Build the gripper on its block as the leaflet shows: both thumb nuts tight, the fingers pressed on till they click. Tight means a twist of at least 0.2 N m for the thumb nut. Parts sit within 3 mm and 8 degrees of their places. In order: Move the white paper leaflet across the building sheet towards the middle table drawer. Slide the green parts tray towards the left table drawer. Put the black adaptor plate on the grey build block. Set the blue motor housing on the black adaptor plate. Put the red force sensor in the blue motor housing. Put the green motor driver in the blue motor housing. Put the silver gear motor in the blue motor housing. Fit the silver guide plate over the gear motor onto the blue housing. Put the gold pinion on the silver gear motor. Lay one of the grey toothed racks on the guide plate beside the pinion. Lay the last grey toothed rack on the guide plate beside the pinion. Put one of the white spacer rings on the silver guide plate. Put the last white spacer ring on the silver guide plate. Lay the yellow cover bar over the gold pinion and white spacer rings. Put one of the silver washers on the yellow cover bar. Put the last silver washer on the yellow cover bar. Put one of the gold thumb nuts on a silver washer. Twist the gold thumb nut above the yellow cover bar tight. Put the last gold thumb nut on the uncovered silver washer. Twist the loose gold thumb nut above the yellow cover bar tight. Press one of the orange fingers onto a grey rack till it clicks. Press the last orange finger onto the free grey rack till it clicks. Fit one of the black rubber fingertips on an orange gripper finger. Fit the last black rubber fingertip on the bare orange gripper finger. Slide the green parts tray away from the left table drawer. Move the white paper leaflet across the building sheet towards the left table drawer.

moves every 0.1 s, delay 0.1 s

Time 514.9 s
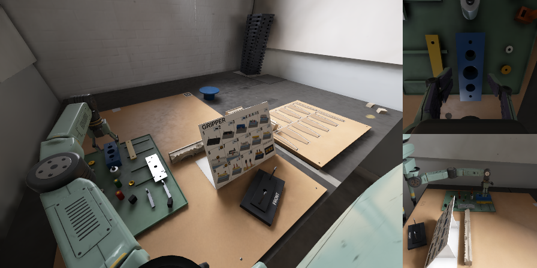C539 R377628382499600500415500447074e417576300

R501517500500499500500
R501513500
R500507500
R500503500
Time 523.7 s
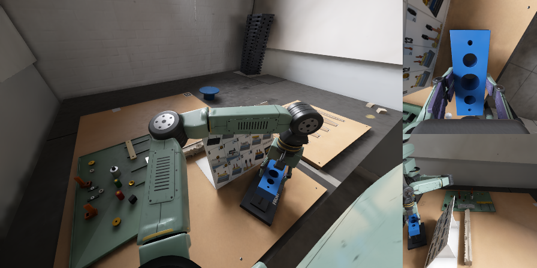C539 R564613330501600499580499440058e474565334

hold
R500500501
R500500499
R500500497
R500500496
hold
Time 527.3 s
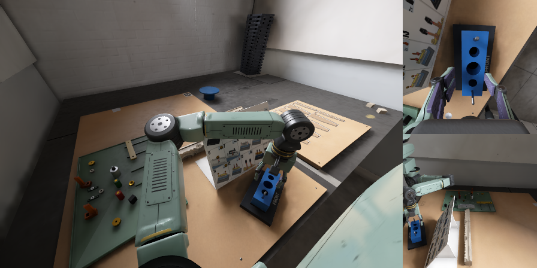C539 R559618330501600500582499443060e470568334

R448496499499488500500
R448499498499488501500
R448500498500488501500
R447500498500487501500
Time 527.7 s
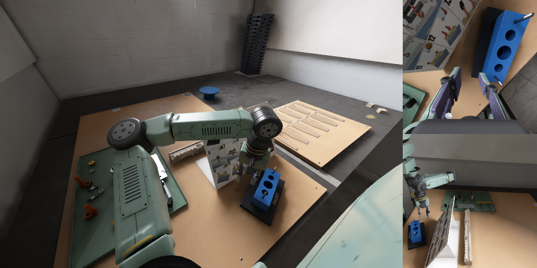C539 R537616329501600500591499458038e449567326

R446501498499487501500
R447502499499488500500
R446502499500488500500
R448502498500488501500e460499456
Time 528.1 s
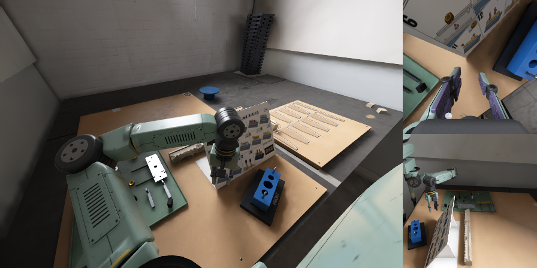C539 R513616328502600500597498477038e428570311

R447502498499487501500e464490450
R448503499499488501500e468495450
R446504499500488501500e471506450
R446504498500488501500
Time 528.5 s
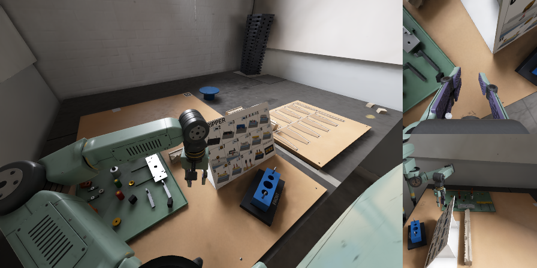C539 R490617328501600500600499495038e411569290

R447504498500487501500
R449505499500488501500e485499452
R448506499500488501500e489490450
R447506498500488501500e493495455
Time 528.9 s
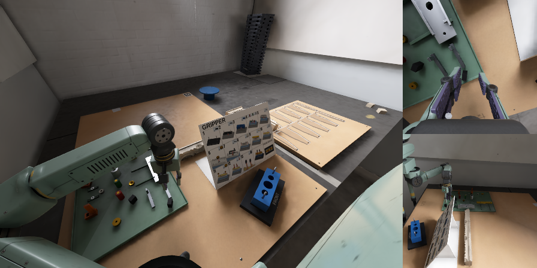C539 R467620327501600500599499514038e402573268

R447506498500487501500
R447507499500487500500
R449507499500488500500
R448507498500488501500
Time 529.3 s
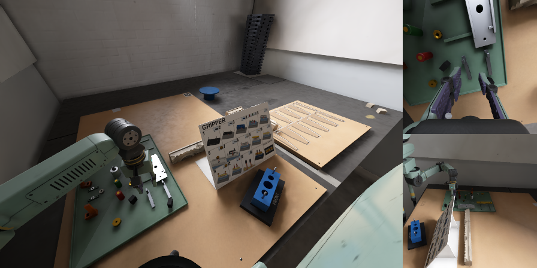C539 R443623326501600500594499533038e399574249

R449508499500488501500
R453508499500489501500
R459507499500491501500
R470505499500493501500
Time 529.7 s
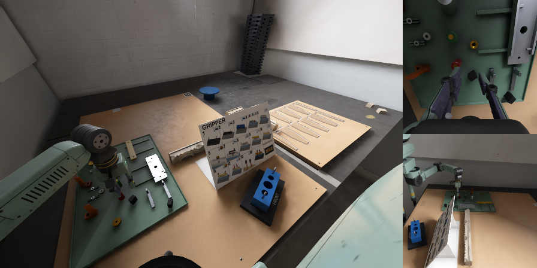C539 R421626325501600500587499549038e399577238

R481504499500495501500
R490502500
R496500501500499501500
R499500501
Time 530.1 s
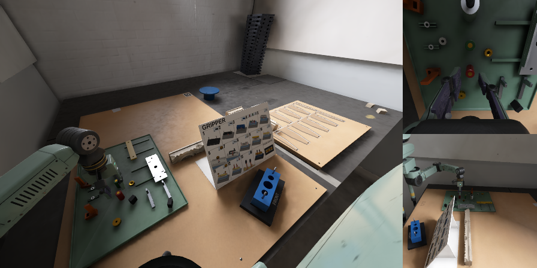C539 R414628325501600500584499554038e399578236

hold
hold
hold
R501505500500501500500
R502511499
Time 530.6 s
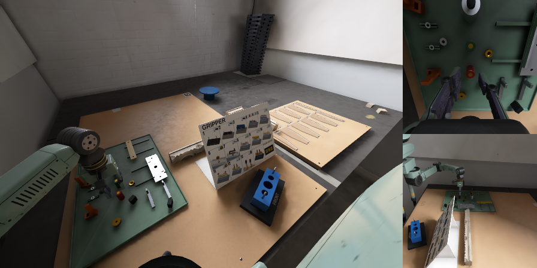C539 R414628325500600500584500554038e399578236

R502513499
R501510500
R500507500
R500505500
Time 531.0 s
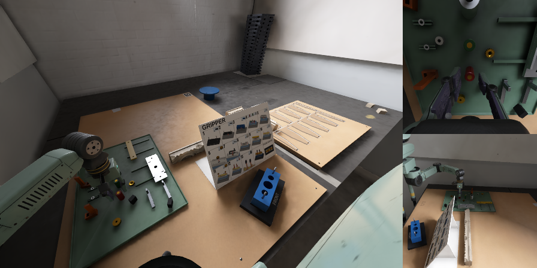C539 R414632325500600500584500554038e399580236

hold
hold
R500500500500500500472
hold
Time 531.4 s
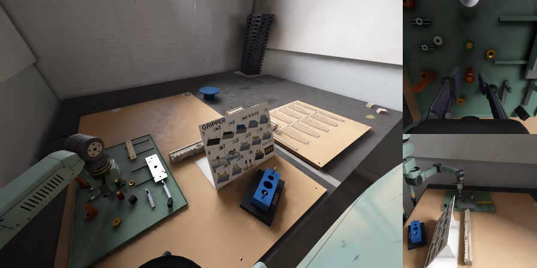C539 R414634325500600500584500554038e399581236

hold
hold
hold
hold
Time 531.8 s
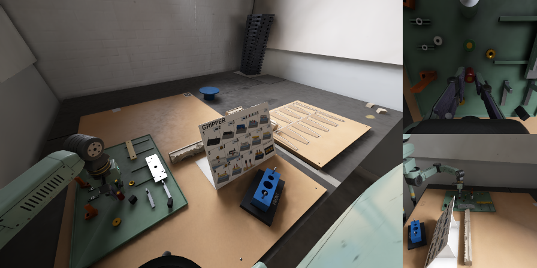C539 R414634325500600500584500554021e399581236

hold
hold
hold
hold
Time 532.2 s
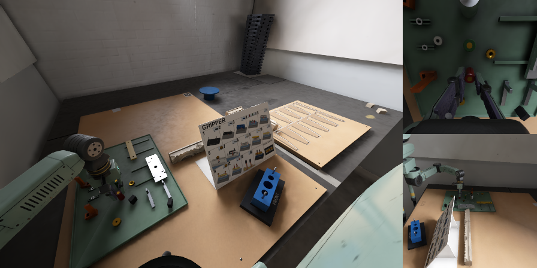C539 R414634325500600500584500554020e399581236

R500490500
R502480500
R511473501
R522473502499501500500
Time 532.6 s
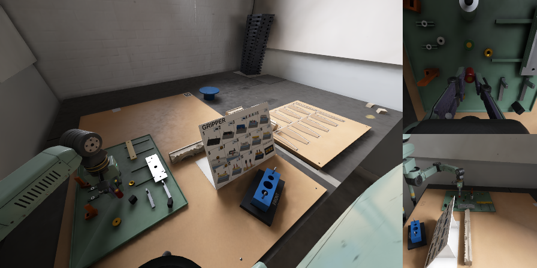C539 R415628325500600500584500554020e399578236

R537478503499502500500
R547487504
R553491505500502499500
R554492505
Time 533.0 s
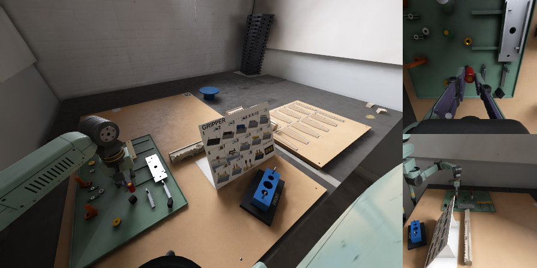C539 R432620326499600500585501552020e399572242

R553492504500501499500
R553492504500502500500
R553493505
R553494505500502499500
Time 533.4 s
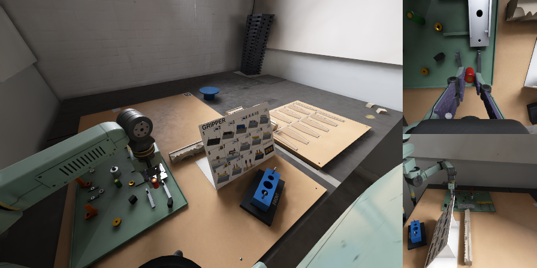C539 R456616328499600500587501550020e401567256

R553494505
R552495505500502499500
R553495504
R553495504500501499500
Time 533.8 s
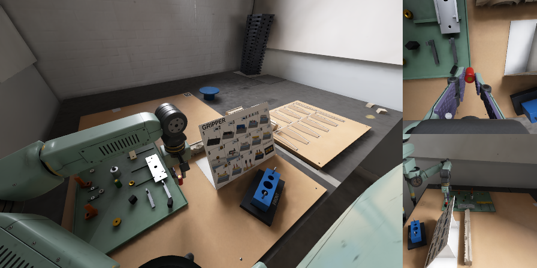C539 R480614330499600499588501547020e406560275

R553496505500502499500
R554496506
R553497505501502499500e533497544
R553497504e535505545
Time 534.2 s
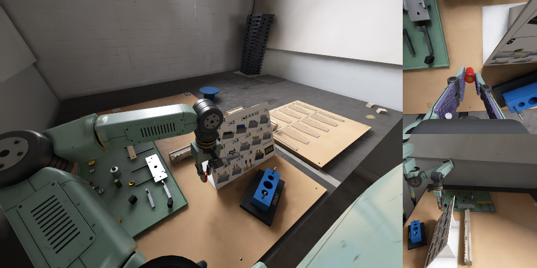C539 R504612332499600499589501545020e419554295

R553498505500501499500
R554498505500502499500
R553498505
R554499505501502499500e547509534
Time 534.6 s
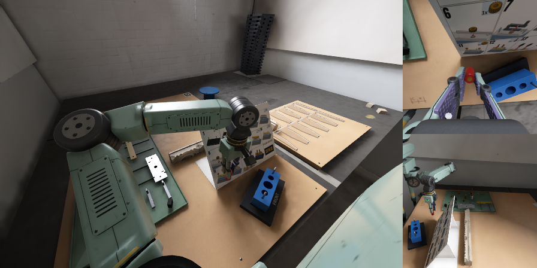C539 R527611334500600499590501543020e436553313

R554500505e549514532
R554501505500502500500
R553500504
R551501504501502499500
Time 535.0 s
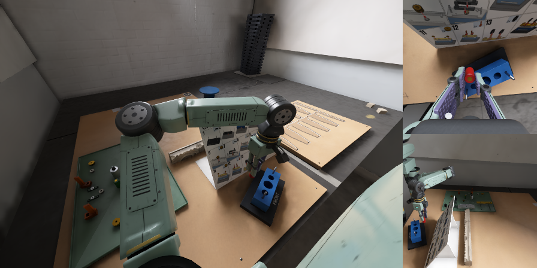C539 R551610336499600499591501541020e459555326

R544503505
R537505504
R524507503
R510509502
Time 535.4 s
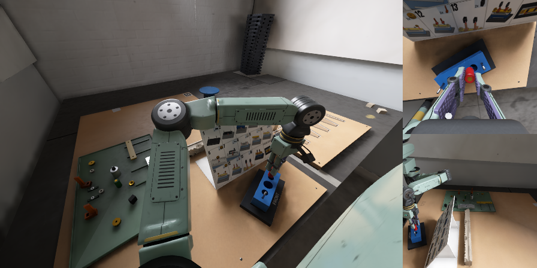C539 R569612338499600499592501539020e478555331

R502506501500501499500
hold
R500500501500500500500
hold
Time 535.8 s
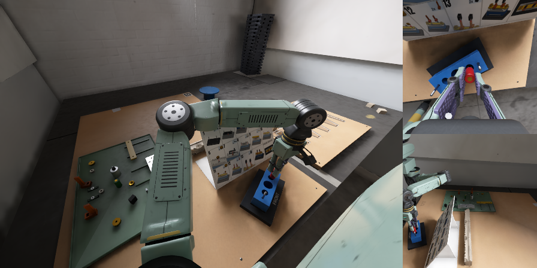C539 R571614338500600500592500538020e480557332

hold
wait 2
R499503501501500500500
R498506502502500501500
R499507502
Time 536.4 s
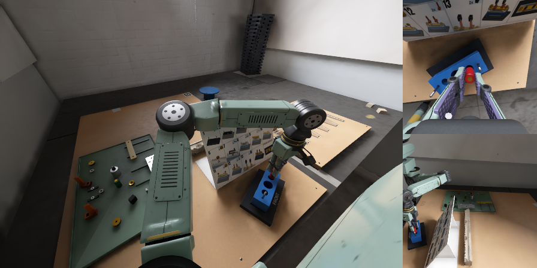C539 R571615339500600501592500539020e480557332

R500505500
R500505500
R500504500
hold
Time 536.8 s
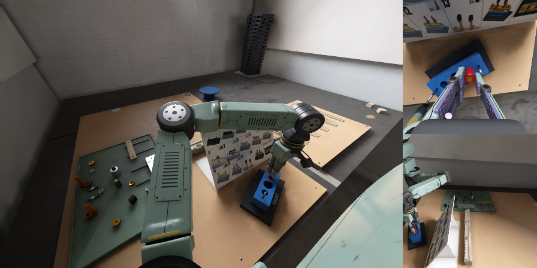C539 R570617339499600501592500539020e481558332

hold
hold
R500507500
R500513500
R500514500
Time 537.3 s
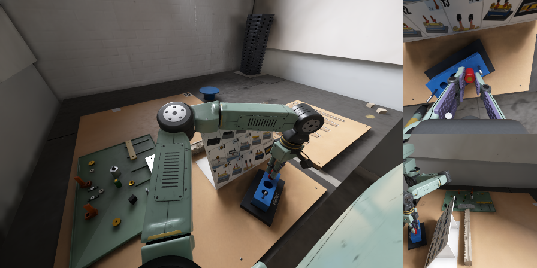C539 R570619339499600501592500539020e481558333

R500511500
R500509500
R500506500
hold
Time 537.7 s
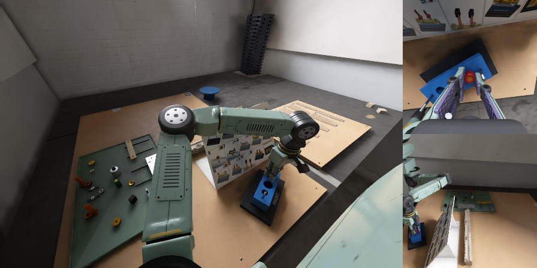C539 R570624339499600501592500539020e481561333

hold
R500500500500500500515
R500500500500500500507
hold
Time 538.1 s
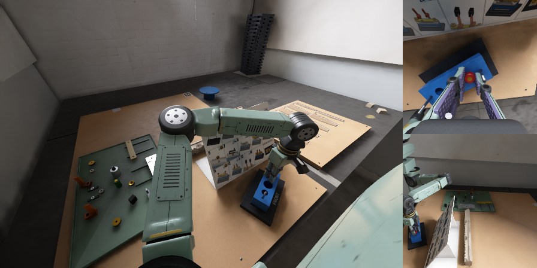C539 R570625339499600501592500539021e481561333

hold
R500499500
R500491500
R500480501
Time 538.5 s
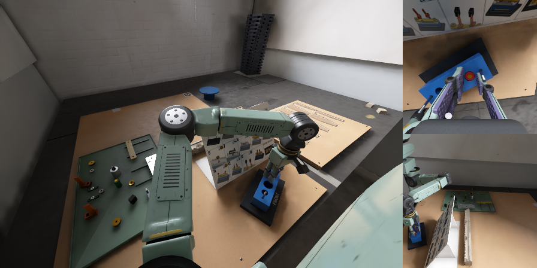C539 R570624339499600501592500539027e481561333

R499470500
R497464500500500500511
R486468497
R472475493500499500500
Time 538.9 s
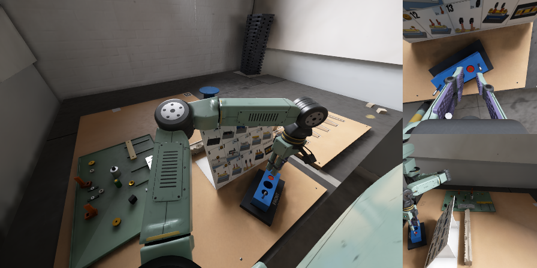C539 R569611339499600501592500539028e480556332

R456488489
R445499488500498500500
R440503488
R438504488499498500500
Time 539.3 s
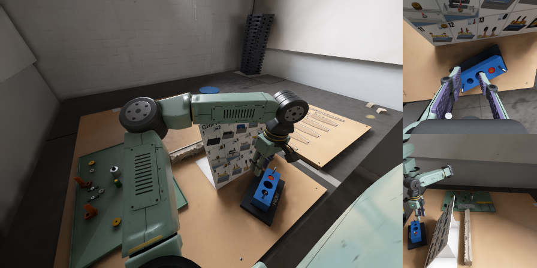C539 R549606334500600502591499541038e462552327

R439505490
R439505491499498501500
R439506492499498501500
R438506494499498501500
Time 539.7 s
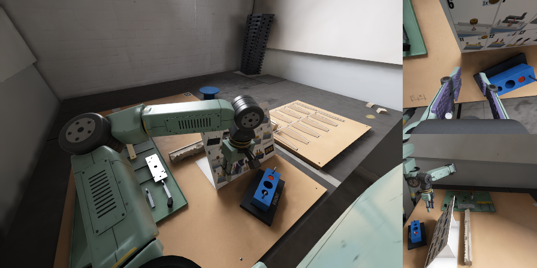C539 R522608329500600502590499543038e436556314

R438507496499498501500
R439507497499498501500
R439508498e461515447
R439508500499498501500e469503443
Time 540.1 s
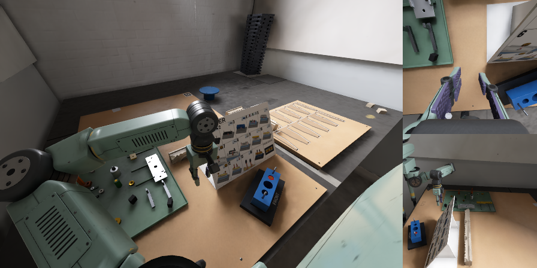C539 R495611327500600501589499546038e415565294

R439509501e475505445
R437509502500498501500e480510447
R438510504500498500500e486501448
R438510505500498501500e491501455
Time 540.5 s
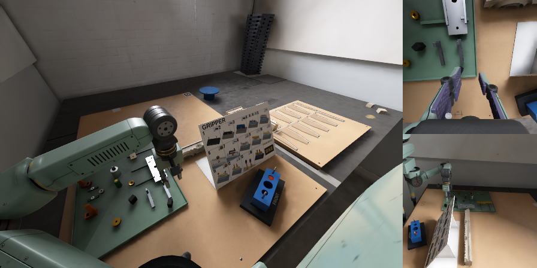C539 R467615328500600501588499548038e403568270

R440510506500498501500e494507465
R439512508e495513471
R438512510500498501500
R440512511500498501500
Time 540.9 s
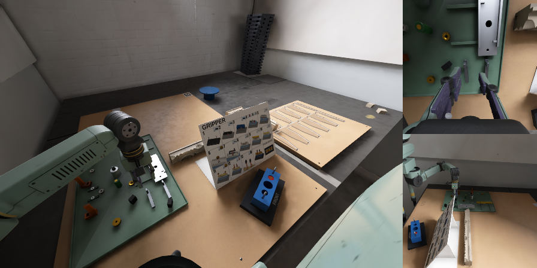C539 R441620331501600500586499550038e400572252

R441513512500498501500
R444513512
R452511511500499501500
R462509510500499501500
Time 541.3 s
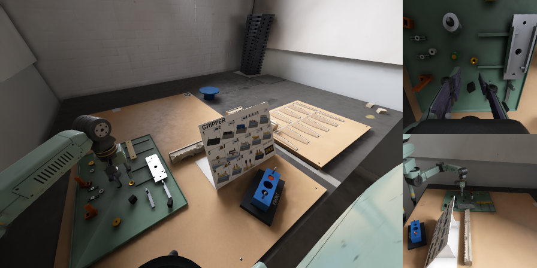C539 R416625335501600500585499552038e399576247

R474507508500499501500
R485504506
R493502503
hold
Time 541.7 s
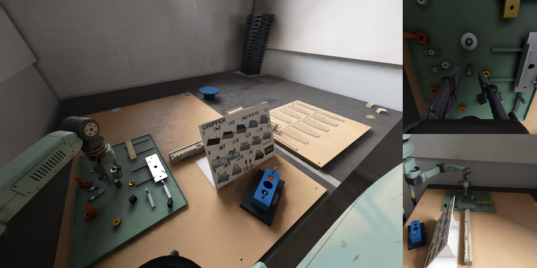C539 R405627338500600500585500553038e399578249

hold
hold
hold
R500506500
R500511500
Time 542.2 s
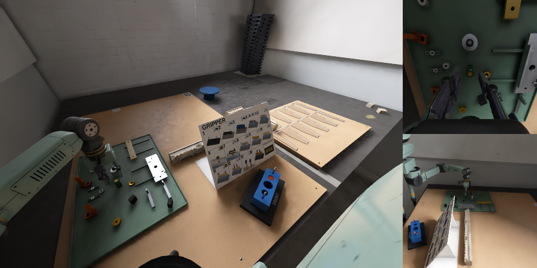C539 R405628338500600500585500553038e399578249

R500512500
R501511500501500500500
R501508500
R500505500
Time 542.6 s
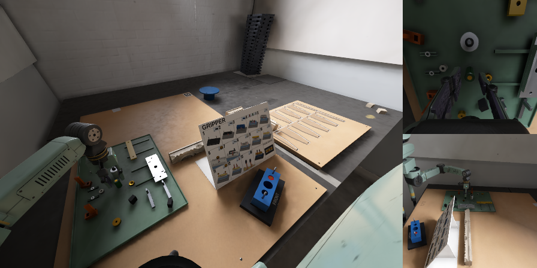C539 R405633338500600500585500553038e398580248

hold
hold
R500500500500500500472
hold
hold
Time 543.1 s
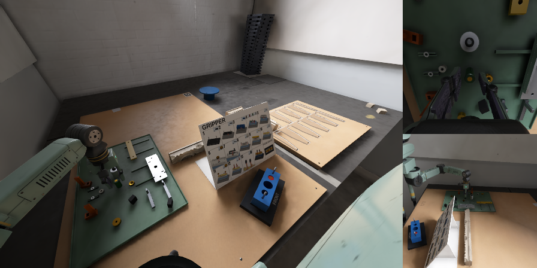C539 R405634338500600501585500553038e398581248

hold
hold
hold
hold
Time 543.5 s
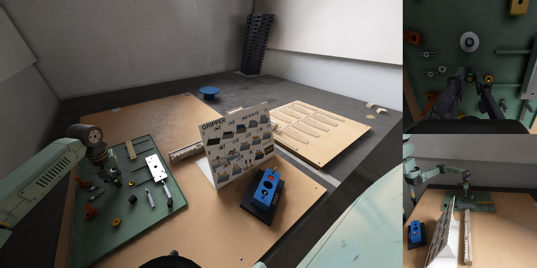C539 R405634338500600500585500553021e398581248

hold
hold
hold
R500490500
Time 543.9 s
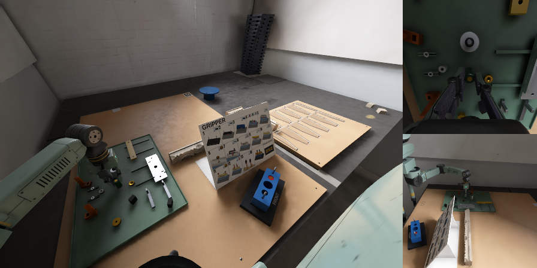C539 R405634338500600501585500553020e398581248

R502479500
R512473499500502500500
R525472497500504500500
R541478495499507500500
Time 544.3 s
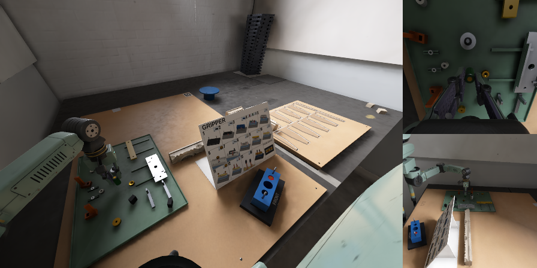C539 R408626338500600501585500552020e399577248

R555485494499510500500
R560490494500511499500
R560491494500511499500
R562491493500511499500
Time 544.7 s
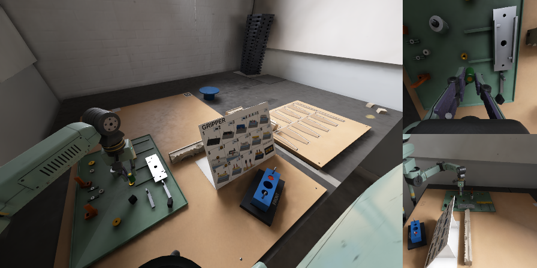C539 R429619336499600501591501541020e399572251

R561492494499511499500
R561492494499511499500
R561493494500511499500
R562492493500511499500
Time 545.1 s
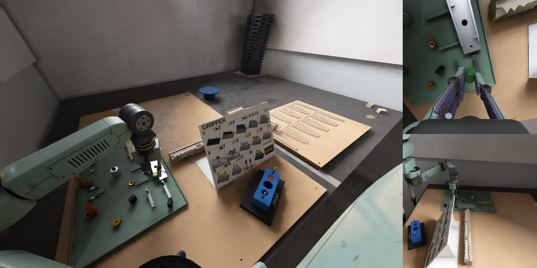C539 R456615333499600500597501525020e401568263

R561492493500510499500
R561492494500511499500
R562492494499511499500
R561493494499511499500
